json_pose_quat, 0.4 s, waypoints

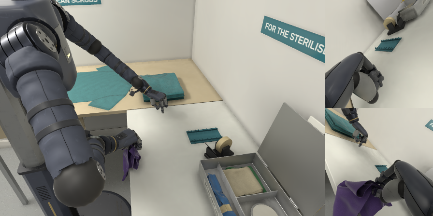R 301 -111 967, 36 23 -90, 76 48 43, 1, tips 16 34 125, 22 51 126, 4 50 126, -13 47 122, -28 49 109. L 517 181 907, 25 -23 -94, -70 63 -34, 0, tips 21 -45 81, 17 -48 125, 6 -44 74, -10 -40 67, -22 -39 60. Base. Camera 236 -794 1611, 23 80 -56, 96 -28 -1
{"right": {"position": [0.301, -0.111, 0.967], "rotation": [0.104, 0.471, 0.855, 0.192], "gripper": 0.001, "thumb": [0.016, 0.034, 0.125], "index": [0.022, 0.051, 0.126], "middle": [0.004, 0.050, 0.126], "ring": [-0.013, 0.047, 0.122], "little": [-0.028, 0.049, 0.109]}, "left": {"position": [0.517, 0.181, 0.907], "rotation": [0.069, -0.402, 0.899, -0.158], "gripper": 0.000, "thumb": [0.021, -0.045, 0.081], "index": [0.017, -0.048, 0.125], "middle": [0.006, -0.044, 0.074], "ring": [-0.010, -0.040, 0.067], "little": [-0.022, -0.039, 0.060]}, "base": [0.000, 0.000, 0.000]}

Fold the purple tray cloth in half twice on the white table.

{"right": {"position": [0.308, -0.110, 0.967], "rotation": [0.097, 0.443, 0.870, 0.195], "gripper": 0.000, "thumb": [0.016, 0.047, 0.121], "index": [0.021, 0.043, 0.123], "middle": [0.004, 0.045, 0.124], "little": [-0.028, 0.050, 0.109]}, "left": {"rotation": [0.068, -0.397, 0.902, -0.158], "middle": [0.006, -0.044, 0.075]}, "base": [0.000, 0.000, 0.001]}
